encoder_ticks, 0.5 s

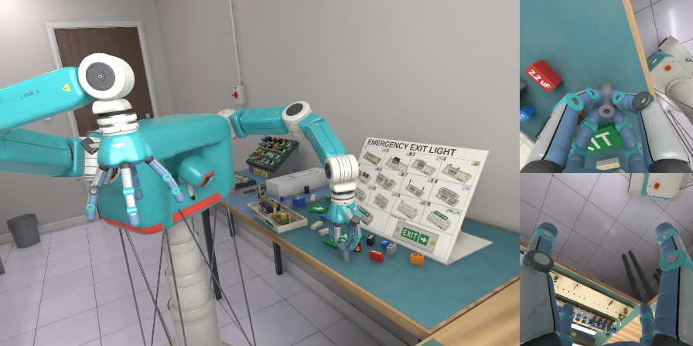R joints 96 95 -69 111 114 -101 -10, 383 -394 311, 0 1 -100, 64 77 1, 126, tips 0 -73 123, 72 0 123, 0 72 123, -72 0 123. L joints 97 20 -106 55 -65 67 -49, 565 76 45, 0 0 -100, -11 -99 0, 12, tips 0 13 124, 12 0 124, 0 -13 124, -13 0 124. Torso joints 377. Base. Camera 889 -730 486, -56 79 -25, 83 55 -11
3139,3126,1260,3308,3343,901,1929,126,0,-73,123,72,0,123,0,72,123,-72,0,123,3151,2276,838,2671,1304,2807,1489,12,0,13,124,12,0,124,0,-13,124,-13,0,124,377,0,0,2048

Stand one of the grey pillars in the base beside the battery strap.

3139,3126,1260,3308,3343,901,1930,126,0,-73,123,72,0,123,0,72,123,-72,0,123,3209,2404,830,2878,1289,2786,1558,0,0,1,117,-6,0,113,0,4,113,4,0,113,377,0,0,2048
